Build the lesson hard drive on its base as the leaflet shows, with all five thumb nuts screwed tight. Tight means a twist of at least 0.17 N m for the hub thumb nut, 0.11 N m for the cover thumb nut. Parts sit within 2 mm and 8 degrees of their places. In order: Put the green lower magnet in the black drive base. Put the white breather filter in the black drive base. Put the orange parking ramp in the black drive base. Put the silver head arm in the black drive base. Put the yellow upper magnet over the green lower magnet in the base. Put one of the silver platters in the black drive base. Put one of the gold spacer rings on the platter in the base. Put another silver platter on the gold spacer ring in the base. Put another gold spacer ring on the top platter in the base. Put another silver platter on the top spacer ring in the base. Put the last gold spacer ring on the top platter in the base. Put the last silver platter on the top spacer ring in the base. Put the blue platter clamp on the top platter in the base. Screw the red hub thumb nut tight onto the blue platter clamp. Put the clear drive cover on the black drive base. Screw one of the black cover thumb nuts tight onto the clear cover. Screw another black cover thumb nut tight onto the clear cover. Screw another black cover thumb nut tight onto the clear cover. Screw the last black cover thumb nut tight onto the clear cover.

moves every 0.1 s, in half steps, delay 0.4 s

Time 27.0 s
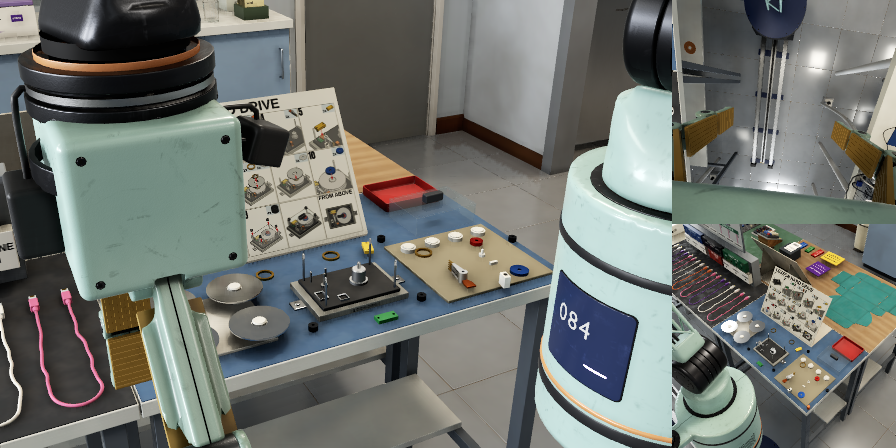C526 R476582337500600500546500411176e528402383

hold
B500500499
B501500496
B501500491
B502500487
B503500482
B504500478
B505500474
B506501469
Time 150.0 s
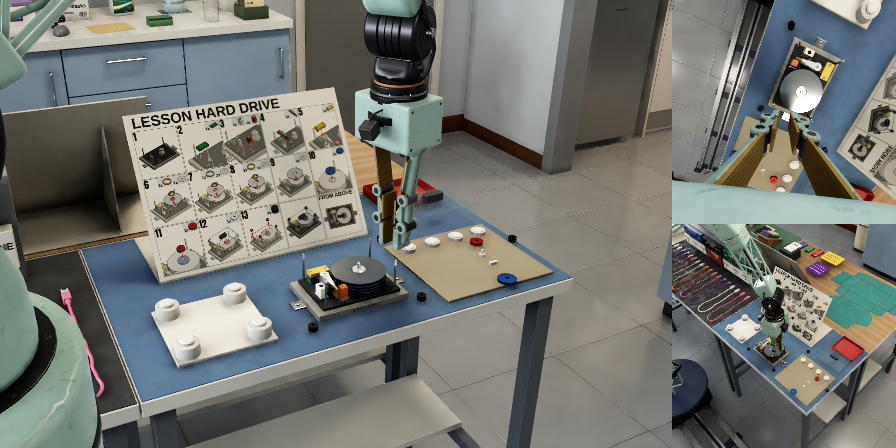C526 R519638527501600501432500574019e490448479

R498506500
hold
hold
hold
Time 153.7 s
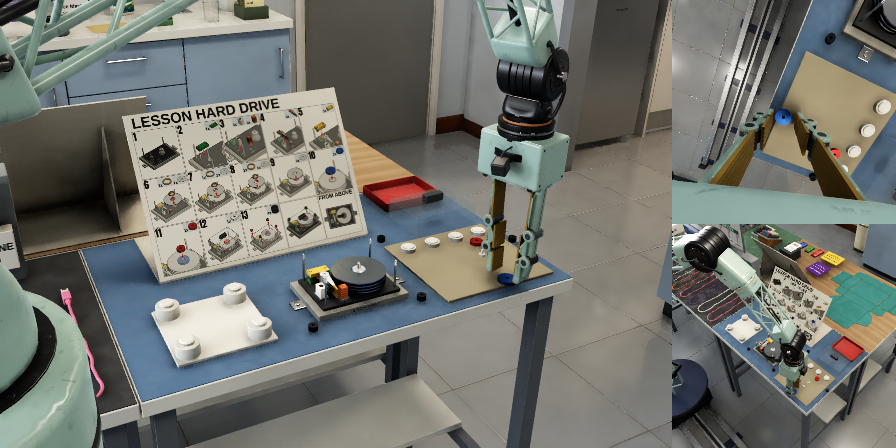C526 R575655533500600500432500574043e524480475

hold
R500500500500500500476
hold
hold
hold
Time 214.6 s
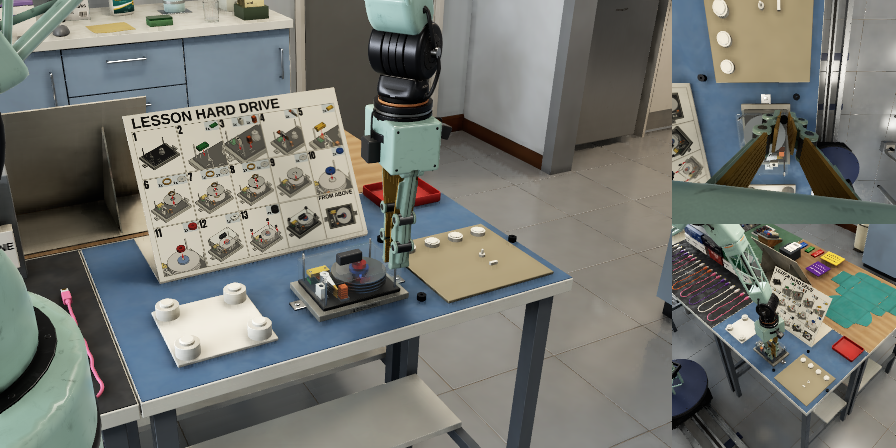C526 R524642521500600500525500403013e498451477

R500500500500582500500
R500500500500582500500
R500500500500582500500
R500500500500582500500
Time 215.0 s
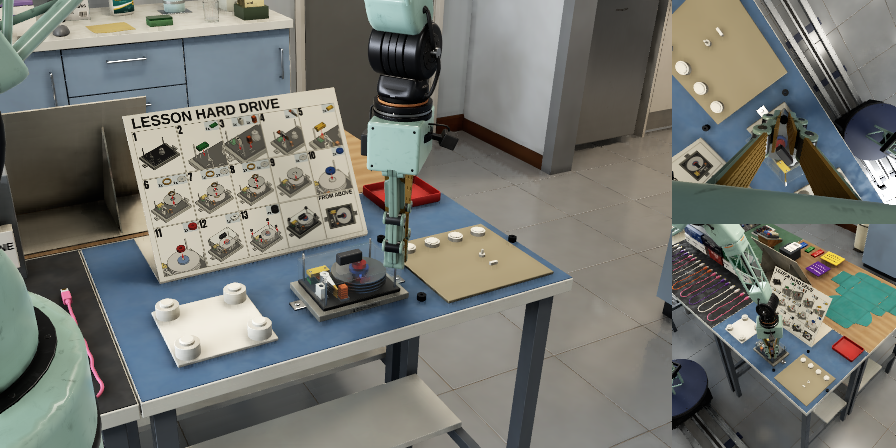C526 R524642521500600500458500409013e498451477

R500500500500584500500
R500500500500584500500
R500500502500582500500
R500500502500582500500
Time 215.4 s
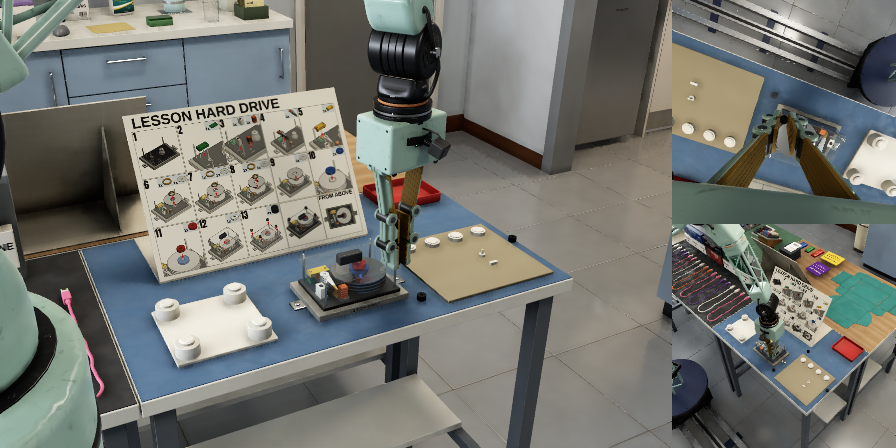C526 R524642521500600500419500442013e497451477

R500500502500584500500
R500500500502584500500
R500500500502582500500
R500500502500582500500
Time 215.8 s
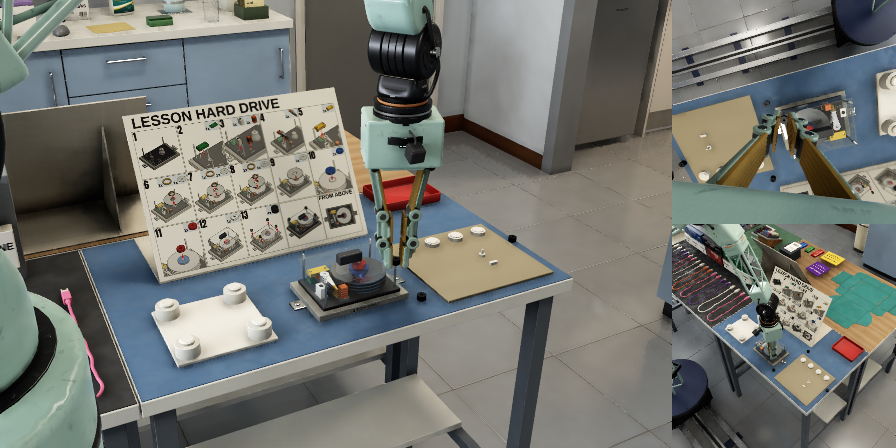C526 R524642521500600500400500506013e497452477

R500500502498584502500
R500500502500584502500
R500500500502584500500
R500500502502582498500
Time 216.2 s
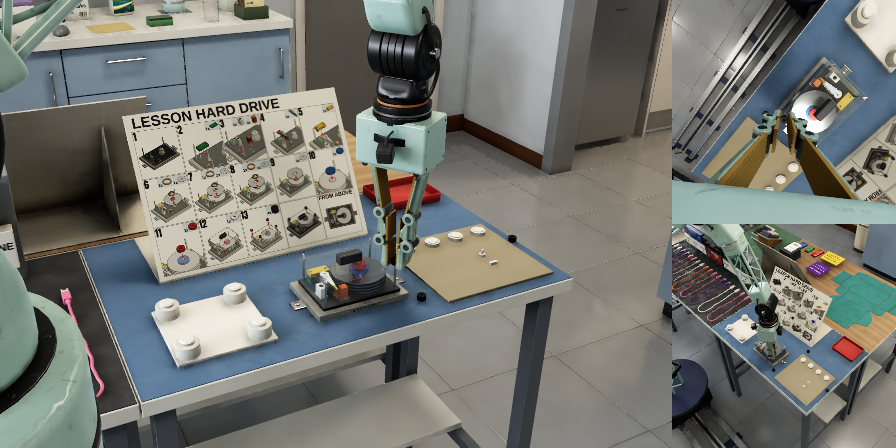C526 R524642521500600501417500556013e498451477

R500500502500582500500
R500500502500584502500
R500500502500584502500
R500500500500584498500
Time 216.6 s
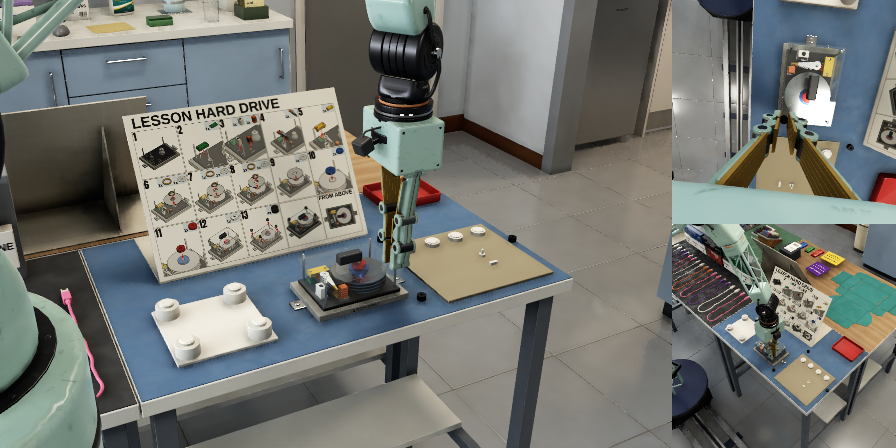C526 R524642521500600500471500596013e497451477

R500500500500582496500
R500500502502582502500
R500500502502582506500
R500500500500584500500
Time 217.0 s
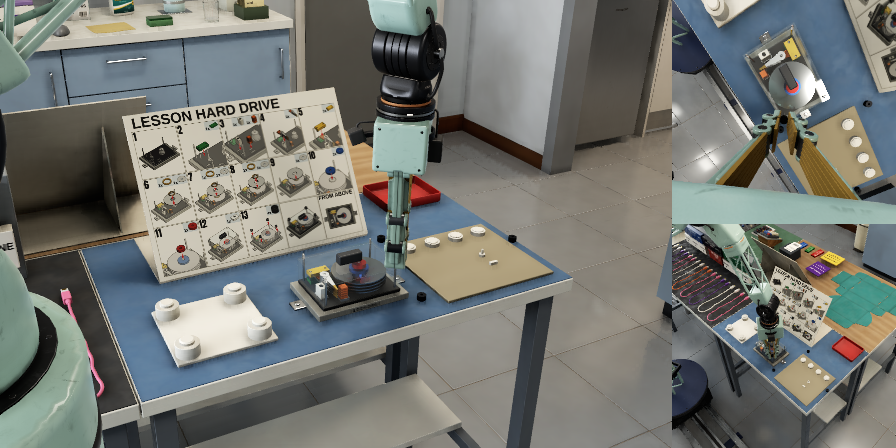C526 R524642521500600500532500595014e497452477

R502500500498584494500
R500500500498582498500
R500500502504582504500
R500500500502584502500
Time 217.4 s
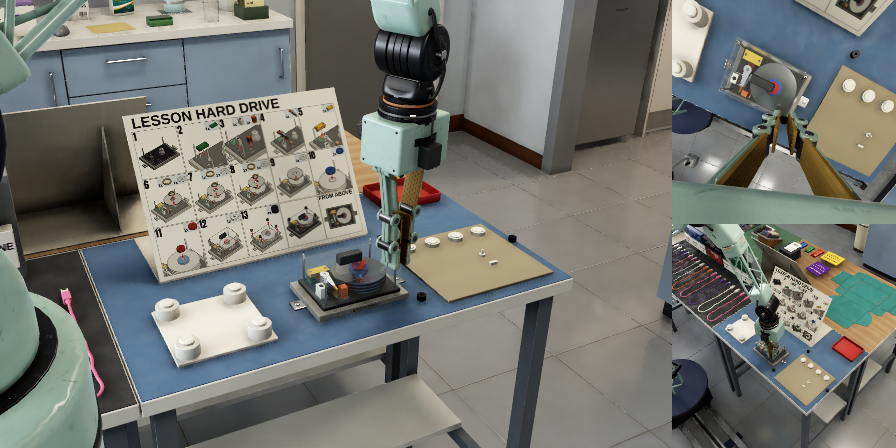C526 R525642521499600500580501560014e498452477

R500500500498584496500
R500500500496572498500
R500500500502540502500
hold
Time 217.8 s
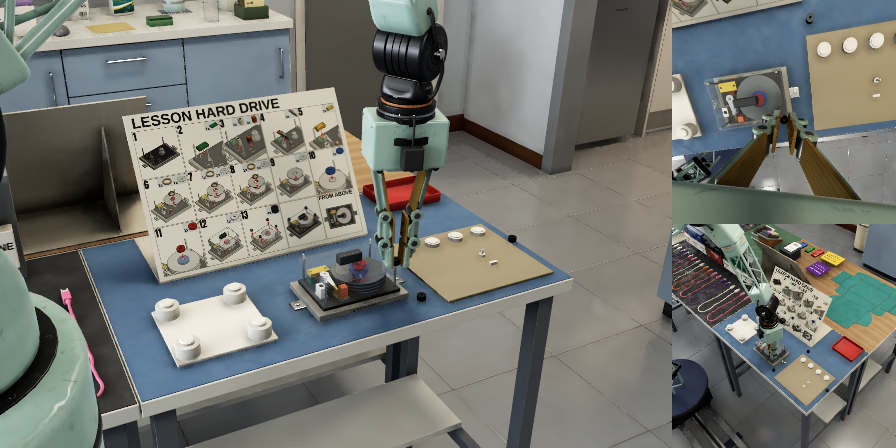C526 R525642521499600501600501503014e498451477

hold
R500500500496502498514
R500500500498502500507
hold
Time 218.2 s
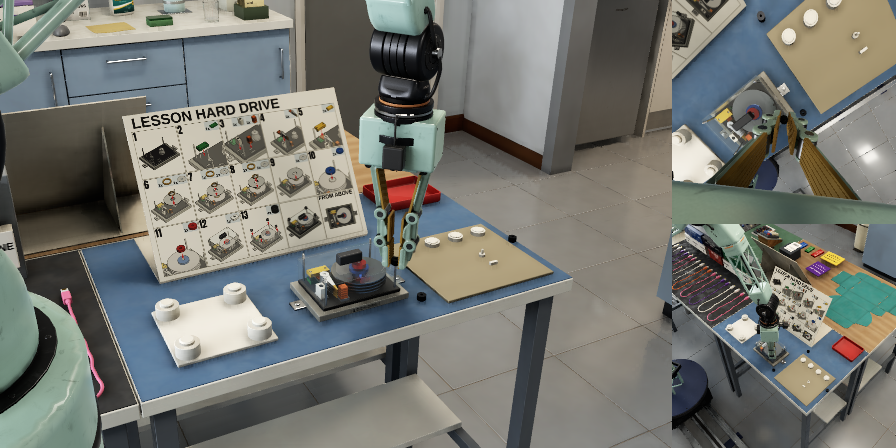C526 R525642521499600501595501470013e498451477

hold
hold
hold
R500500500500498500500
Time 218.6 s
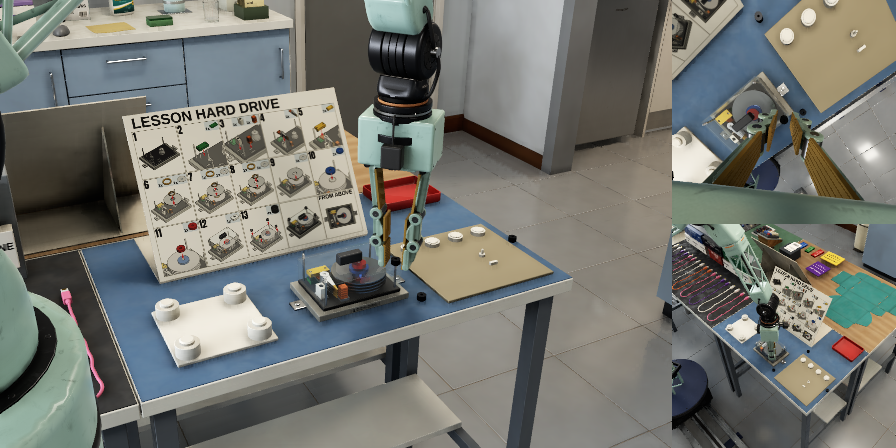C526 R525642521500600500595500469028e497452477

R500500500500474500500
R500500500500442500500
R500500500500420500500
R500500500500416500500
R500498500500416500500
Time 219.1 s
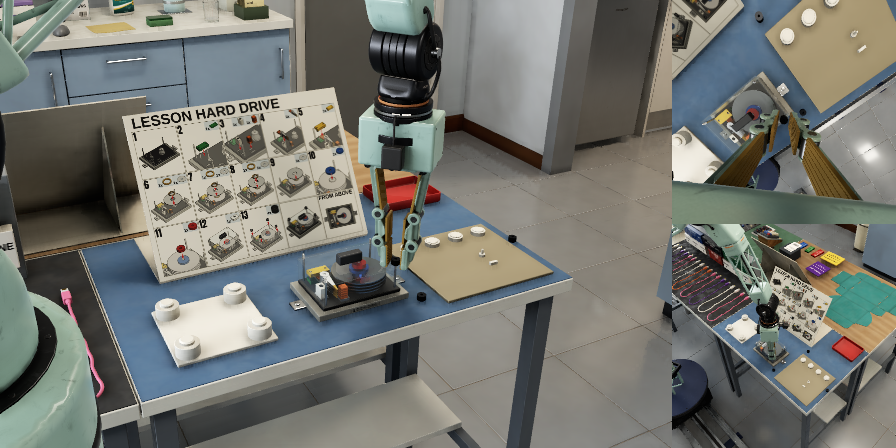C526 R525642521500600500596500471021e498452477

R500498500500416500500
R500500500500414500500
R500500500500414500500
R500500500500416500500
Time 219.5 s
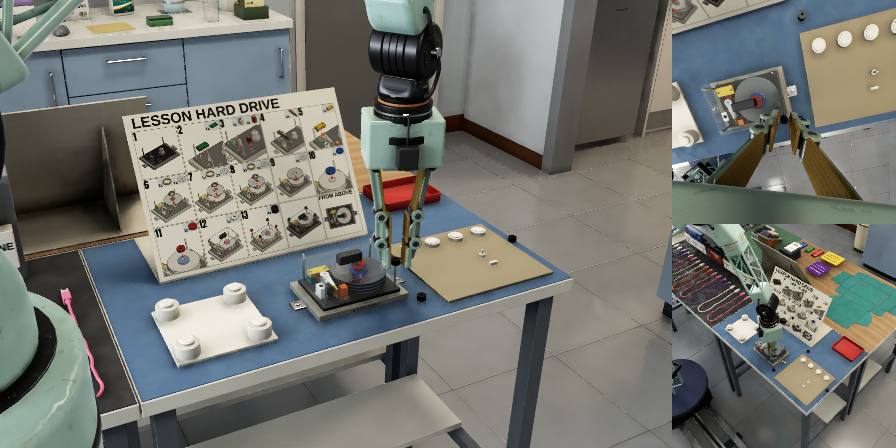C526 R525642521500600500597500526021e498451477

R500498500500416500500
R500500500500416500500
R500500500500416500500
R500500500500416500500
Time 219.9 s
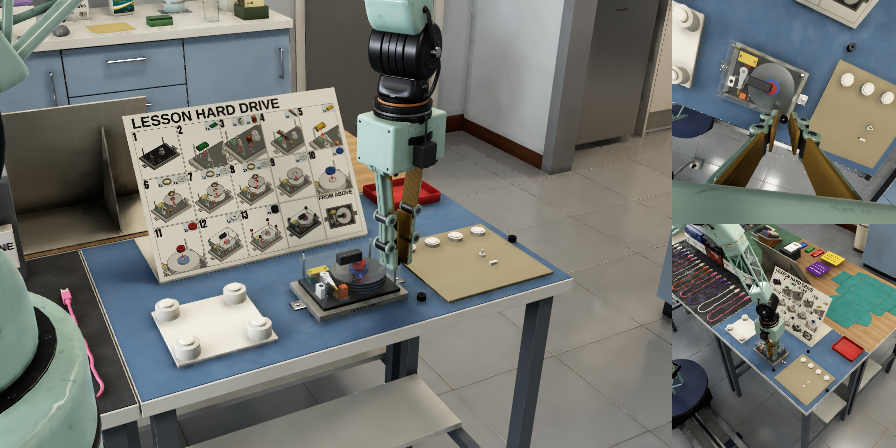C526 R525642521500600500563500577021e497451477

R500500500500416500500
R500500500500416500500
R500500500500416500500
R500500500500416500500
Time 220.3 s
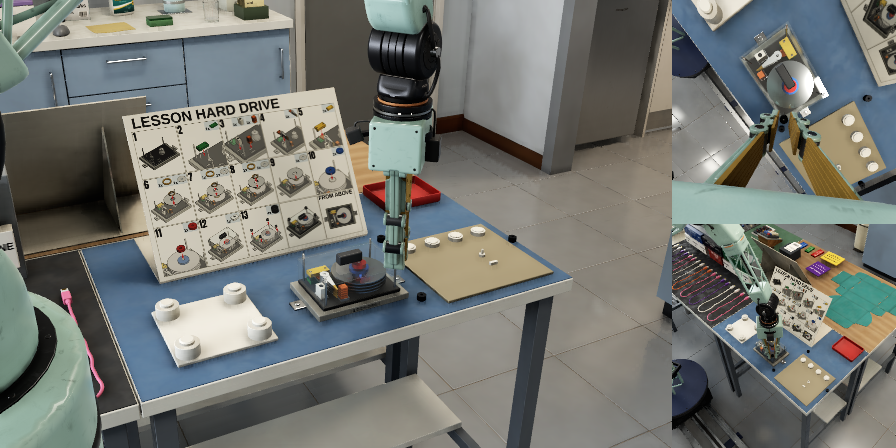C526 R525642521500600500507500600021e497451477

R500500500500416500500
R500500500500416500500
R500500500500414500500
R500500500500414500500
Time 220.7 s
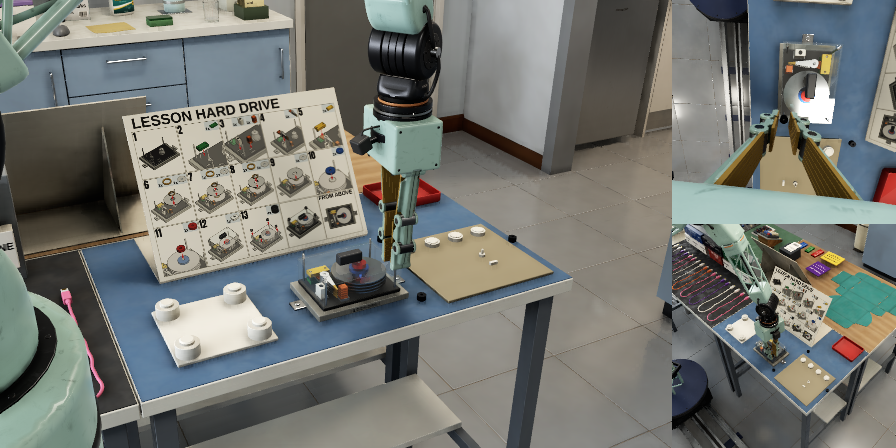C526 R525642521500600500455500589021e497451477

R500500500500416500500
R500500500500416500500
R500500500500416500500
R500500500500416500500
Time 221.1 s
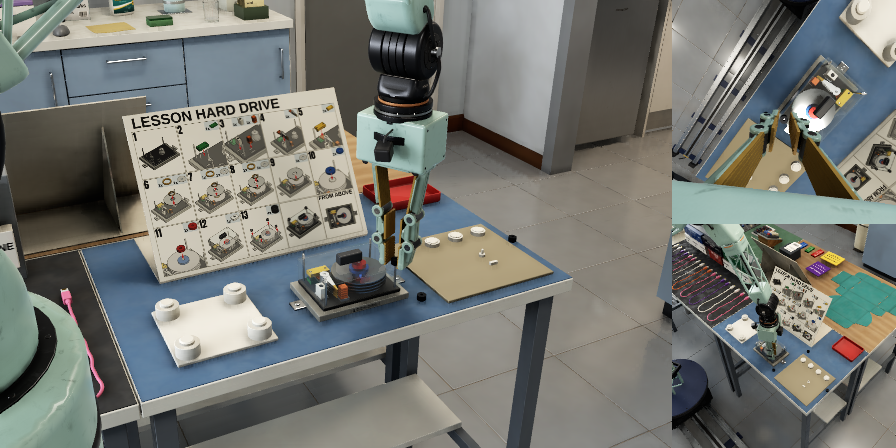C526 R525642521500600500408500540021e498451477

R500500500500416500500
R500500500500414498500
R500500500500416498500
R498500500500416500500
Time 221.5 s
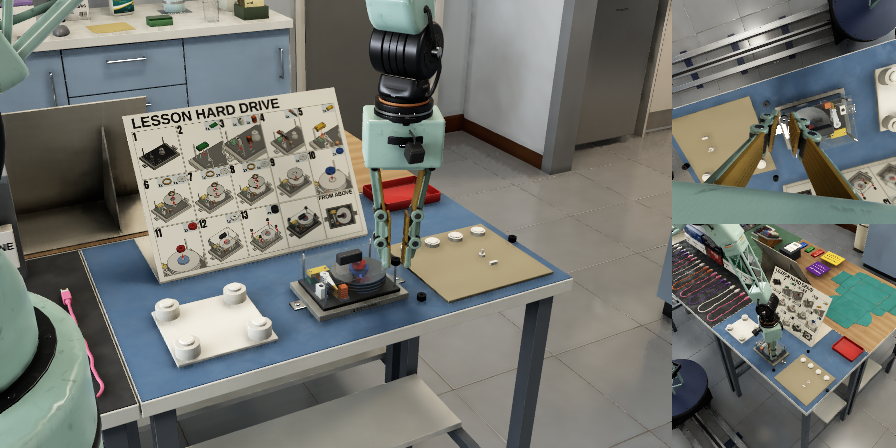C526 R525642521500600500402500480021e498451477

R500500500500416500500
R500500500500416500500
R500500500500416500500
R500500500500416500500
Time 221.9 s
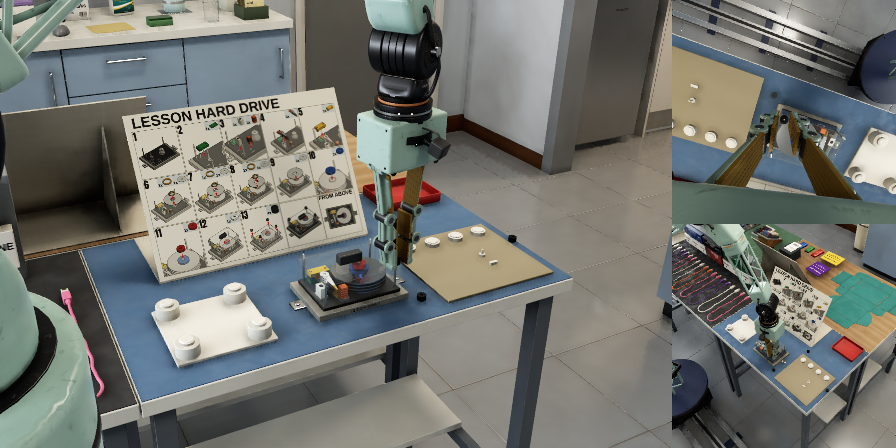C526 R524642521500600500432500427021e497451477

R500500500500416500500
R500500500500416500500
R500500500500420500500
R500500500500450500500
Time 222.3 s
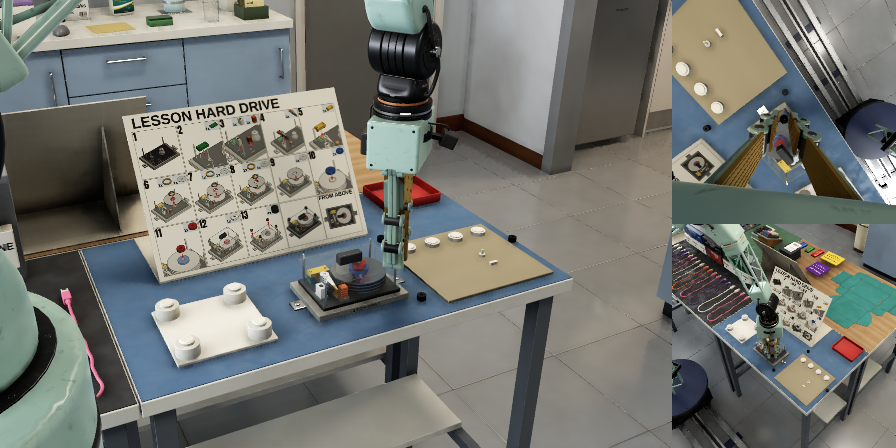C526 R524642521500600500487500401021e497451477

R500500500500482500500
R500500500500498500500
hold
hold
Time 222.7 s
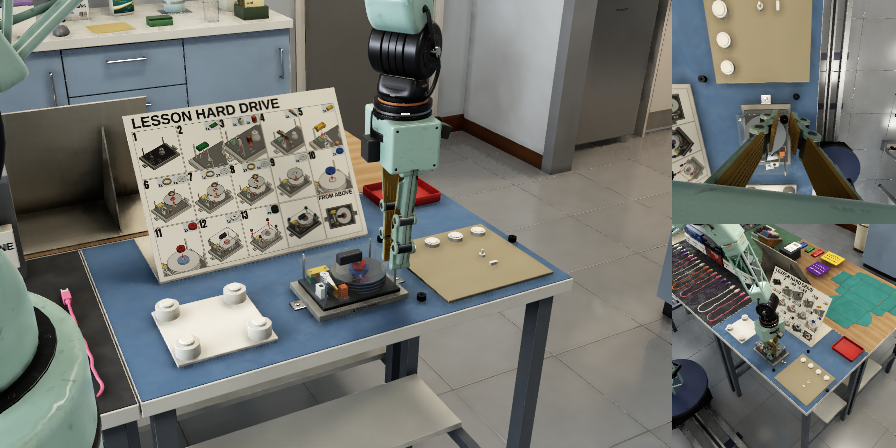C526 R524642521500600500543500410021e497451477

R500500500500500500488
hold
hold
hold
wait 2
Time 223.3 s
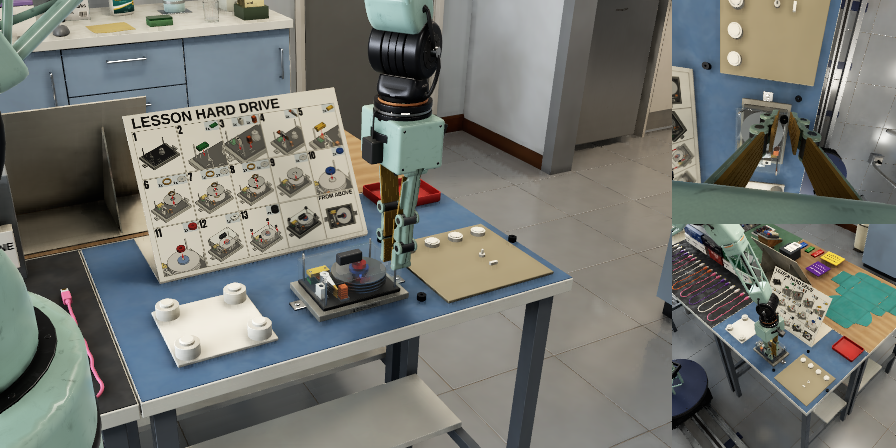C526 R524642521500600500546500411021e497451477

R500500500500506500495
R500500500500536500500
R500500500500566500500
R500502500500582500500
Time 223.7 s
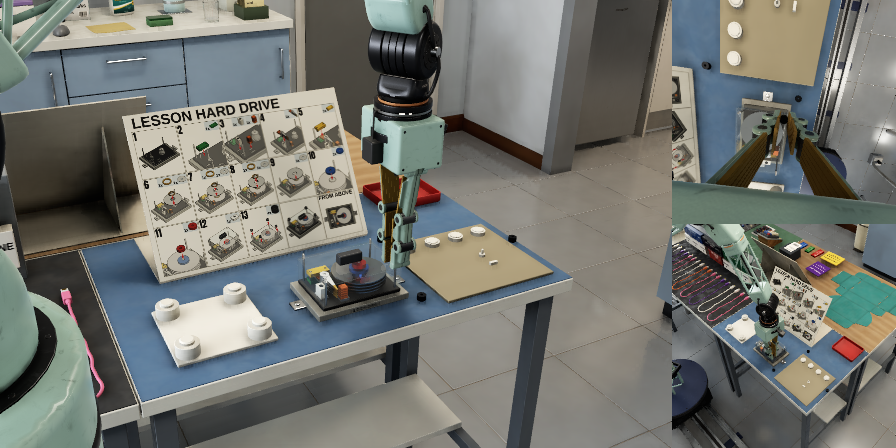C526 R524642521500600500546500411014e497451477

R500502500500584500500
R500502500500584500500
R500502500500584500500
R500502500500584500500
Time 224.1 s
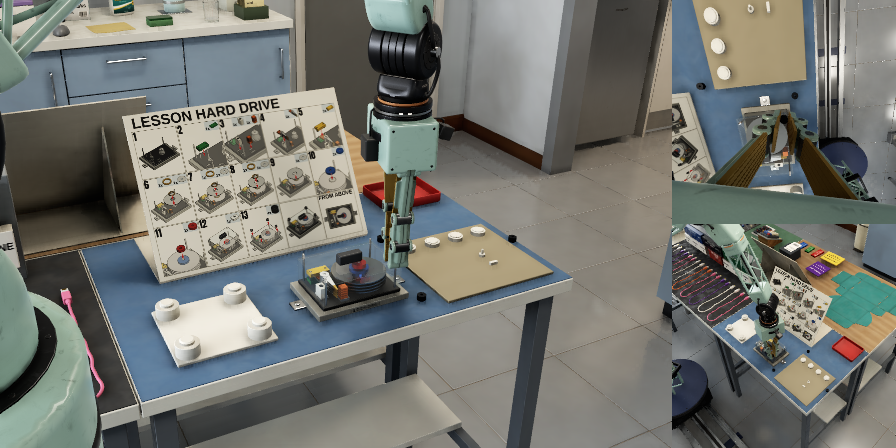C526 R524642521500600500508500400014e497451477

R500502500500584500500
R500502500500584500500
R500502500500584500500
R500502500500586500500
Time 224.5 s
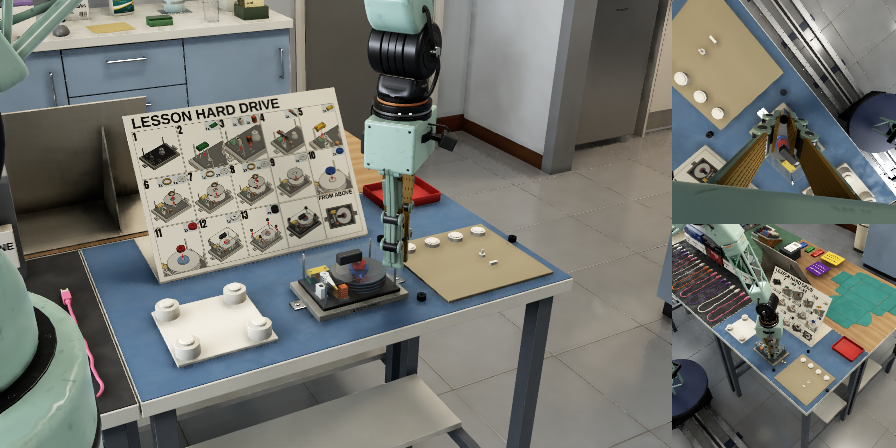C526 R524642521500600500449500414014e497451477

R500502500500586500500
R500502500500584500500
R500500500502584500500
R500500500502584500500
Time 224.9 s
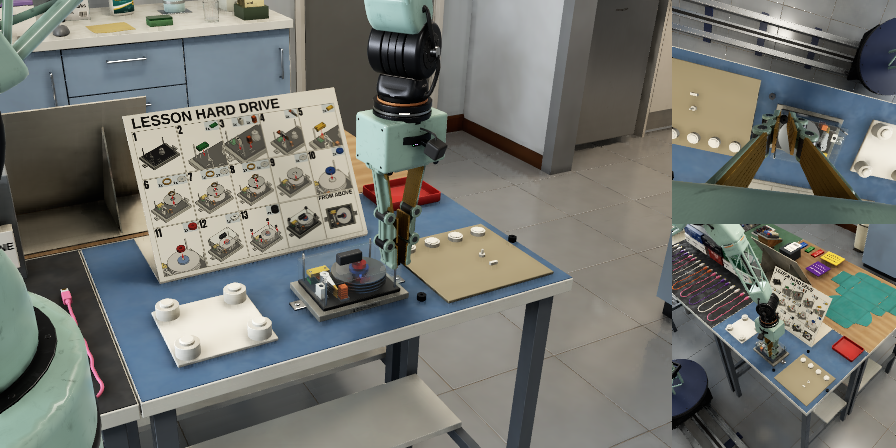C526 R524642521500600500409500459014e497451477

R500502500500584500500
R500502500498584502500
R500502500500584502500
R500500500502584500500
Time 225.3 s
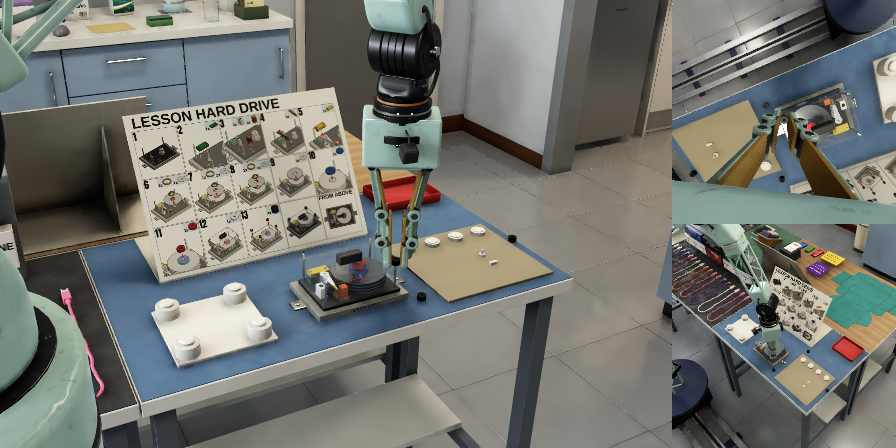C526 R524642521501600501401500512014e497451477

R500500500500586500500
R500500500498584500500
R500500500500584500500
R500500500502584500500
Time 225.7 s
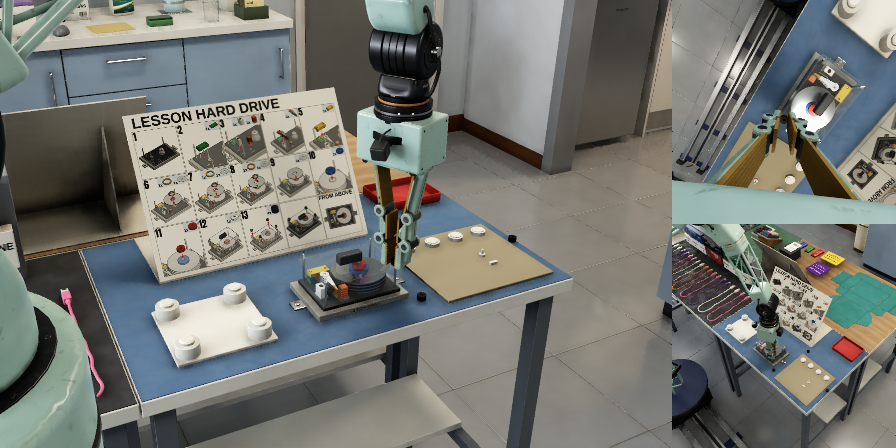C526 R524642521500600501431499572014e498451477

R500500500500584502500
R500500500500584502500
R500500500500584500500
R500502500500584498500
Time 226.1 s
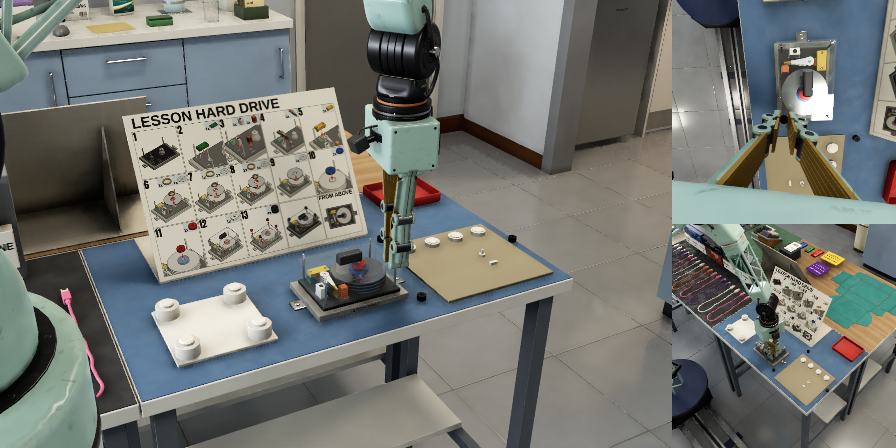C526 R524642521501600500485500599014e497451477

R500500500500586500500
R500500502500586502500
R500500500500584500500
R500500500500584500500
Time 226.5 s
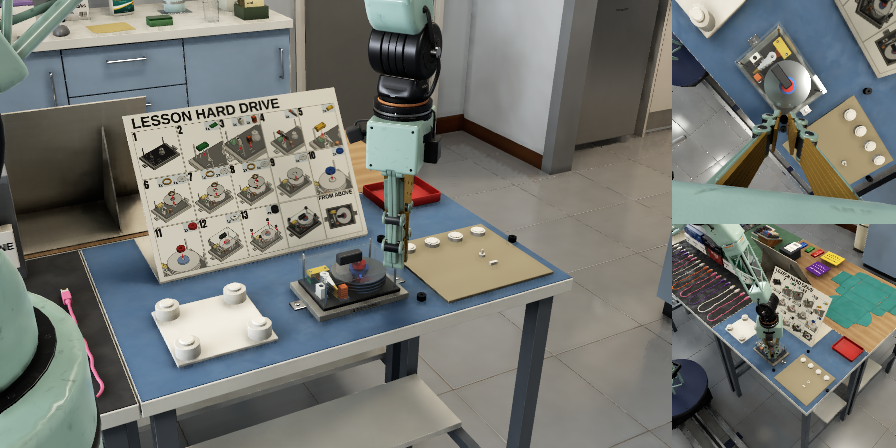C526 R524642521501600500545500589014e497451477

R500500500500584500500
R500500500502584500500
R500500500500584500500
R500500502500584500500
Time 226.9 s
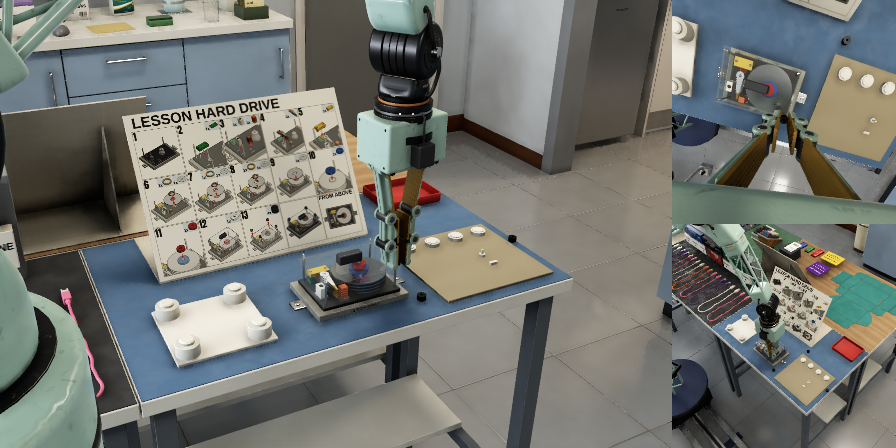C526 R524642521500600500589500546014e497451477

R500500502500572500500
R500500500500540500500
hold
hold
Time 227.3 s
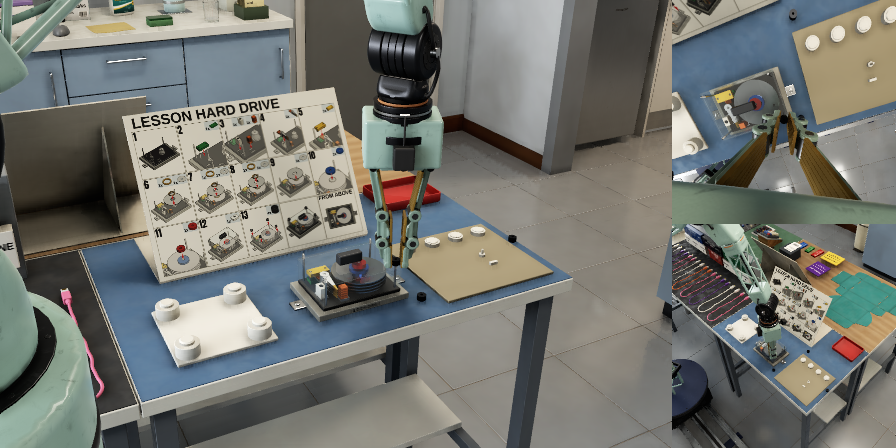C526 R524642521500600500600500495014e498451477

R500500500500500500514
R500500500500500498507
hold
R500500500500500500500
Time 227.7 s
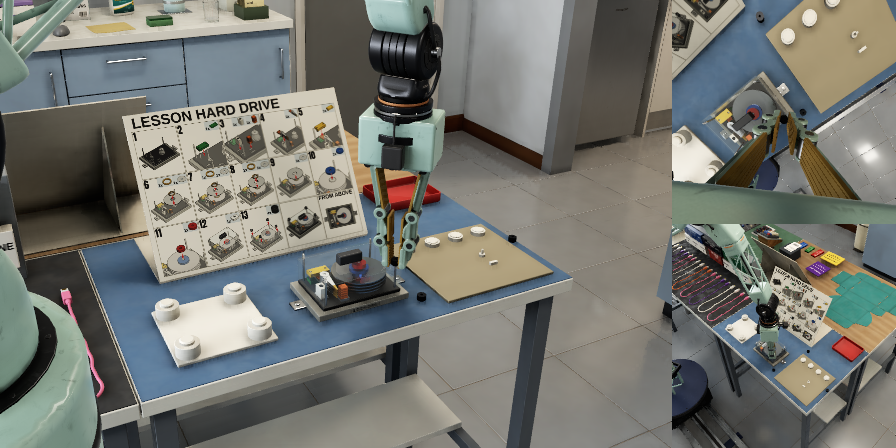C526 R524642521500600500595500470014e498451477

R500500500500498500500
R500502500500472500500
R500500500500438500500
R500500500500418500500
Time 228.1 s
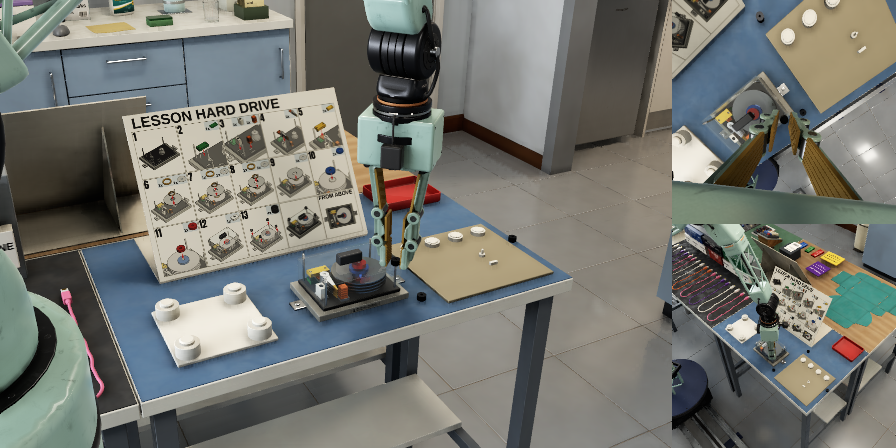C526 R524642521500600500595500470021e497451477

R500500500500414500500
R500500500500414500500
R500500500500414500500
R500500500500414500500
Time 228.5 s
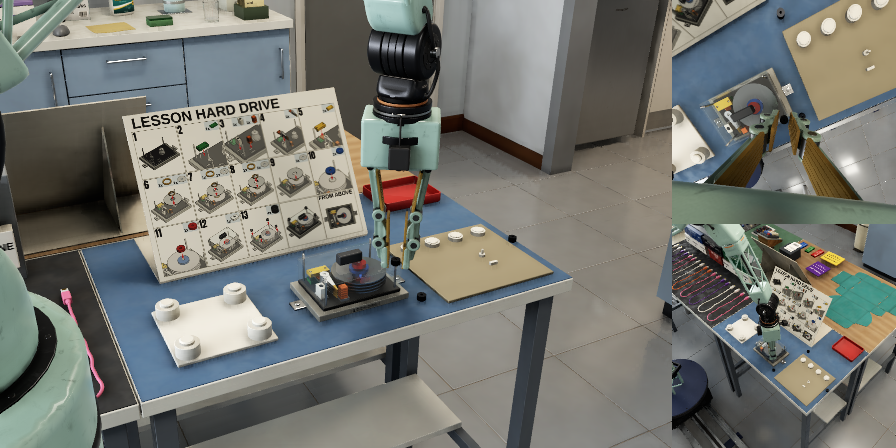C526 R525642521500600500600500506021e497451477

R500500500500414500500
R500500500500414500500
R500500500500414500500
R500500500500414500500
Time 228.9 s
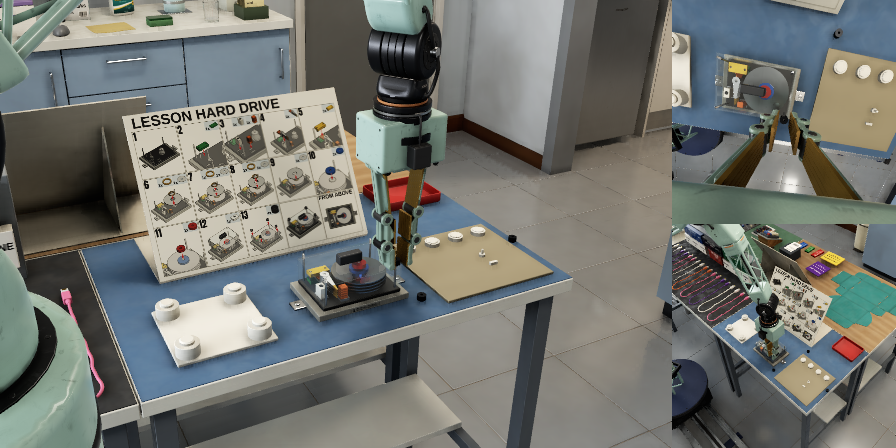C526 R524642521500600500582500557021e497451477

R500500500500414500500
R500500500500414500500
R500500500500414500500
R500500500498414500500
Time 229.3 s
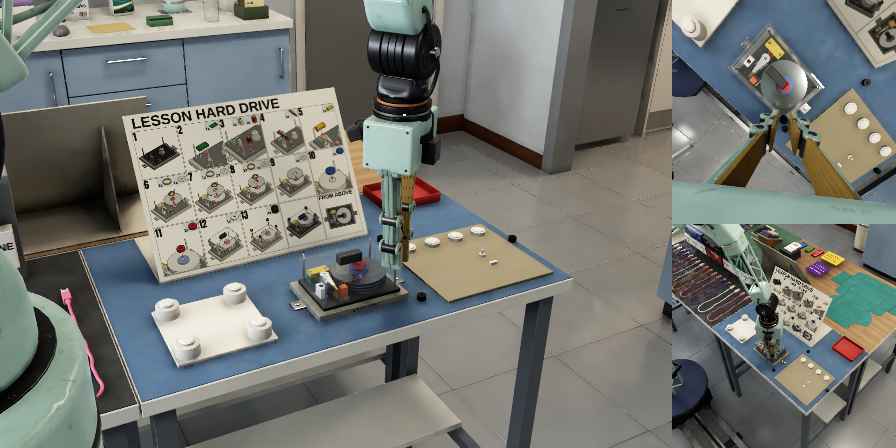C526 R524642521500600500526500597021e497451477

R500500500498414500500
R500500500500414500500
R500500500500414500500
R500500500500414500500
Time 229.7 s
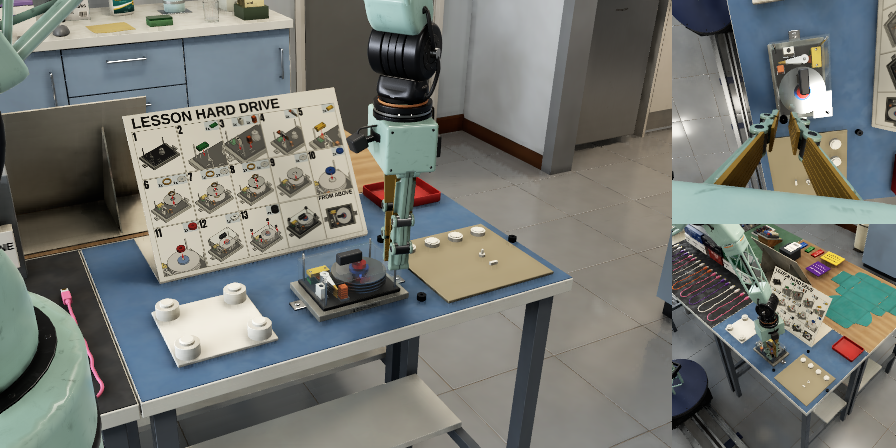C526 R524642521500600500471500596021e498451477

R500502500500414500500
R500500500500414500500
R500498500500414500500
R500500500500414500500
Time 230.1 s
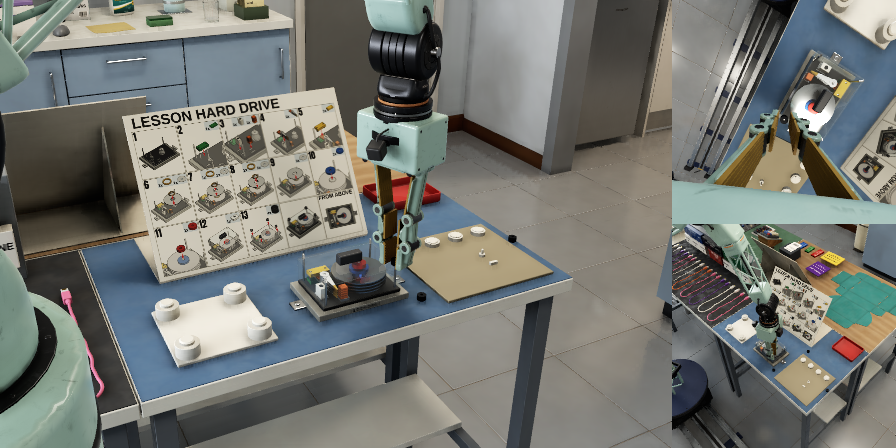C526 R524642521500600500416500554021e497451477

R500502500500414500500
R500500500500414500500
R500500500500414500500
R500500500500414500500
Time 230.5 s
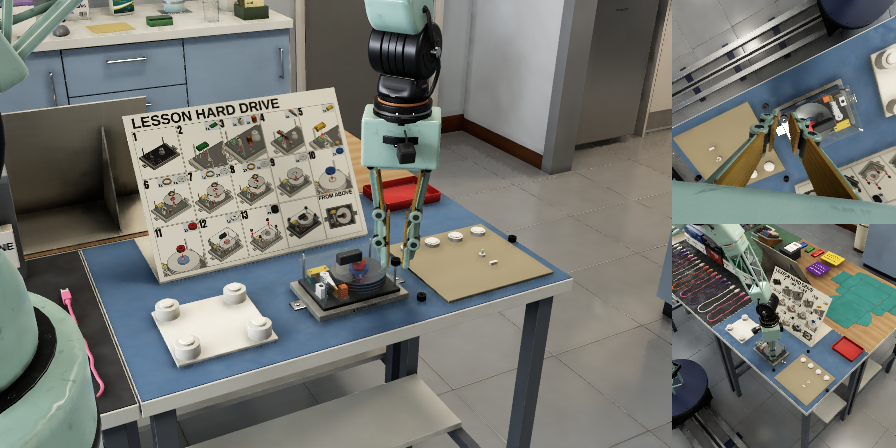C526 R524642521500600500400500495021e497451477

R500500500500414500500
R500500500500414500500
R500500500500416500500
R500500500500442500500
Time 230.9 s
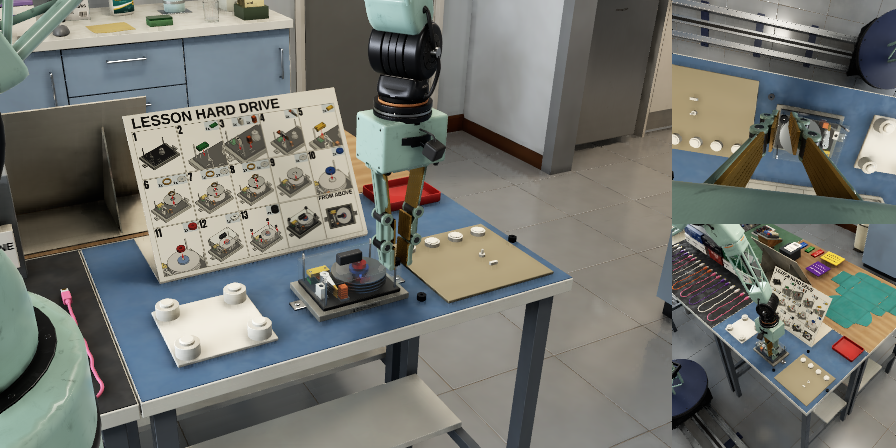C526 R524642521500600500418500443021e498451477

R500500500500476500500
R500500500500496500500
hold
R500500500500500500488
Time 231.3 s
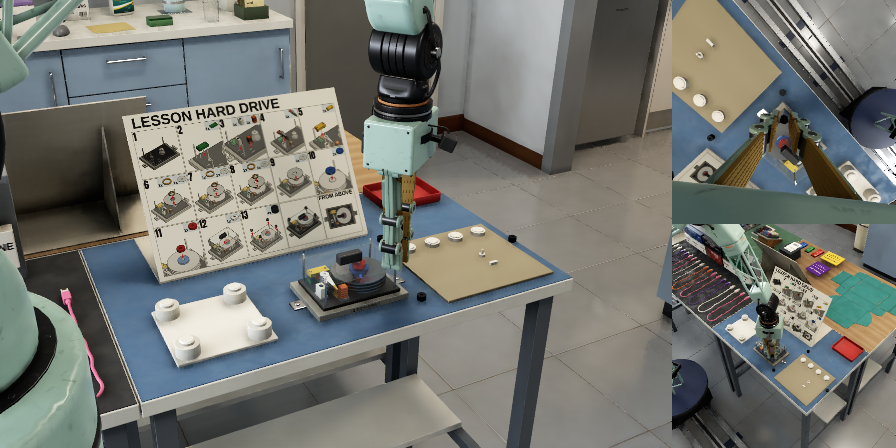C526 R524642521500600500468500405021e497452477

hold
hold
hold
R500500500500504500500
R500500500500530500495
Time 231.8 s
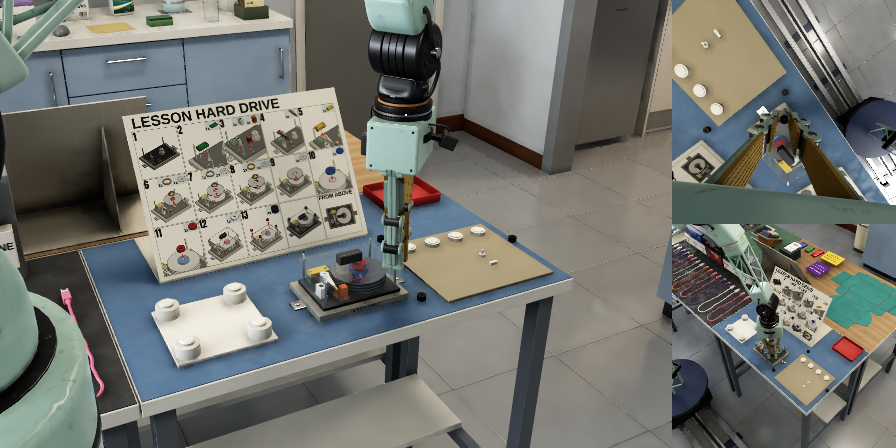C526 R524642521500600500470500405017e498452477

R500500500500562500500
R500500500500580500500
R500500500500586500500
R500500500500586500500
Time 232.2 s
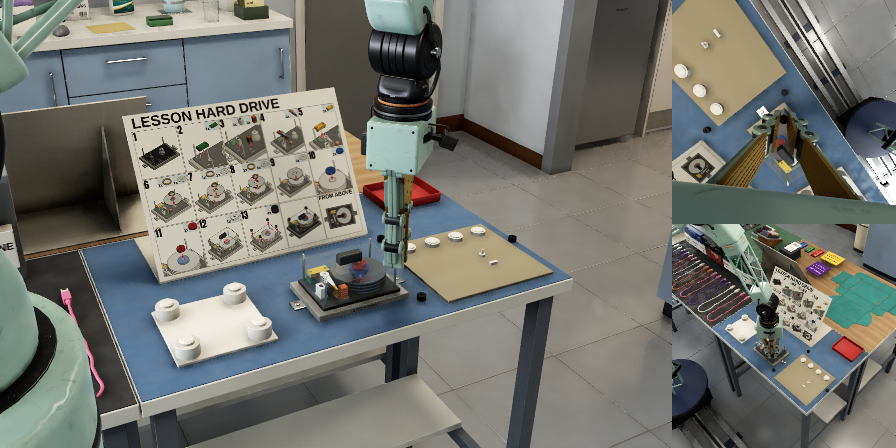C526 R524642521500600500467500406014e497452477

R500500500500586500500
R500500500500586500500
R500500500500586500500
R500500500500586500500
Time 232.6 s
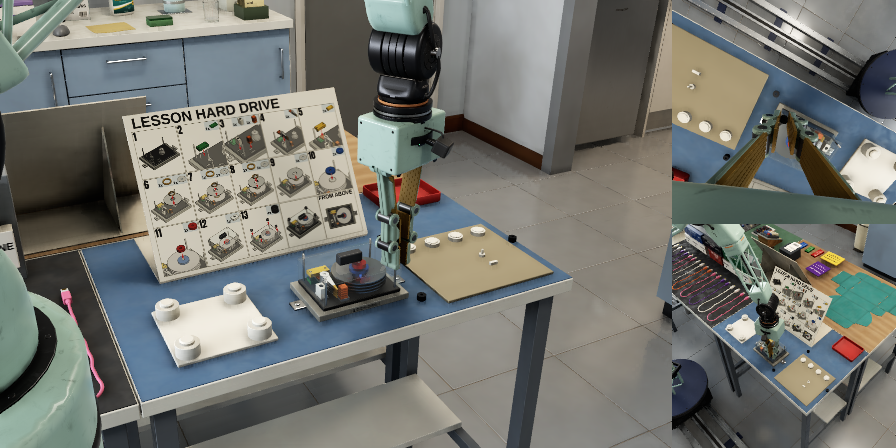C526 R524642521500600500421500439014e498451477

R500500500500586500500
R500500500500586500500
R500500500500586500500
R500500500500586500500
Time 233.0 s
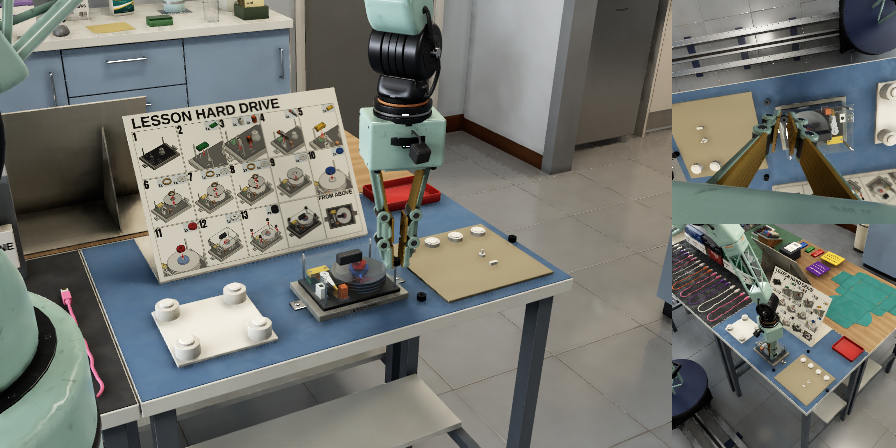C526 R524642521500600500400500497014e498451477

R500500500500586500500
R500500500500586500500
R500500500500586500500
R500500500502586500500
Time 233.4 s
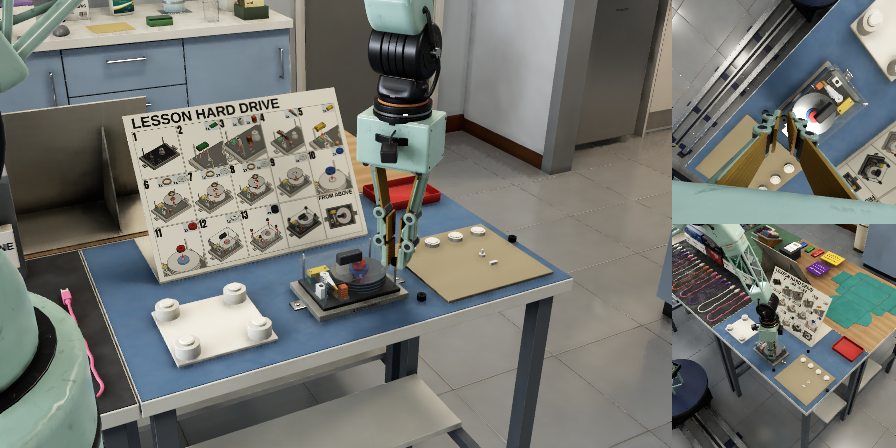C526 R524642521500600500413500550014e497452477

R500500500502586500500
R500500500500586500500
R500500502498586502500
R500500500500586502500
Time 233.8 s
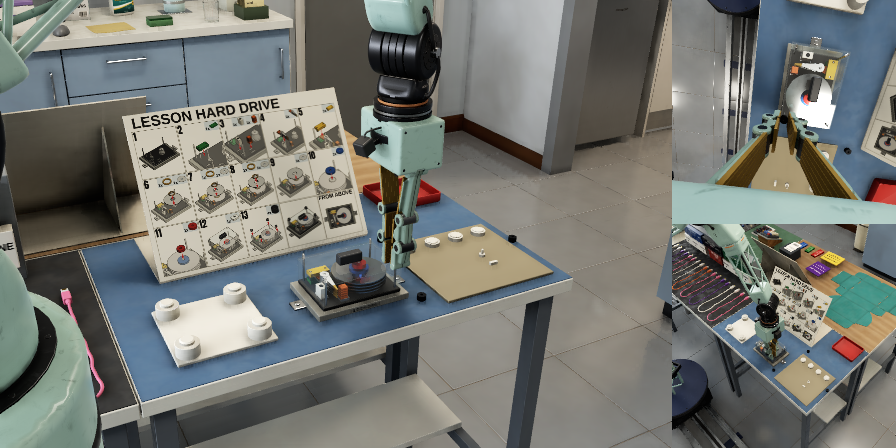C526 R525642521500600500466500594014e497451477

R500500500502586500500
R500500500502586498500
R500500502498586498500
R500500502500586500500
